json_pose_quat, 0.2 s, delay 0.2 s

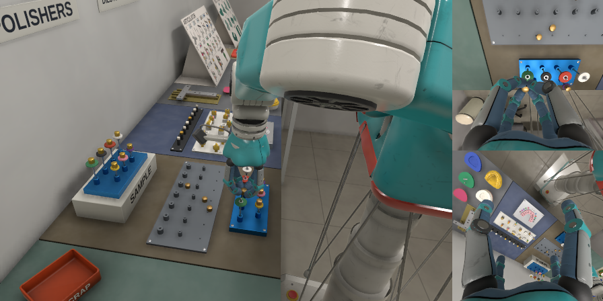R 354 -223 1182, 0 0 -100, 0 100 0, 126, tips 0 -73 123, 72 0 123, 0 72 123, -72 0 123. L 365 222 956, 0 0 -100, 78 -63 0, 9, tips 0 7 123, 11 0 123, 0 -15 123, -9 0 123. Camera 293 676 1341, 20 -81 -55, -96 -26 4
{"right": {"position": [0.354, -0.223, 1.182], "rotation": [0.001, 0.000, -1.000, 0.000], "gripper": 0.126, "thumb": [0.000, -0.073, 0.123], "index": [0.072, 0.000, 0.123], "middle": [0.000, 0.072, 0.123], "ring": [-0.072, 0.000, 0.123]}, "left": {"position": [0.365, 0.222, 0.956], "rotation": [0.001, -0.903, -0.431, -0.001], "gripper": 0.009, "thumb": [0.000, 0.007, 0.123], "index": [0.011, 0.000, 0.123], "middle": [0.000, -0.015, 0.123], "ring": [-0.009, 0.000, 0.123]}}

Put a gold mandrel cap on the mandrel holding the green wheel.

{"right": {"rotation": [0.002, -0.001, -1.000, 0.000]}, "left": {"position": [0.368, 0.219, 0.951], "gripper": 0.000, "thumb": [0.000, 0.005, 0.122], "index": [0.006, -0.001, 0.121], "middle": [0.001, -0.009, 0.121], "ring": [-0.005, -0.001, 0.121]}}
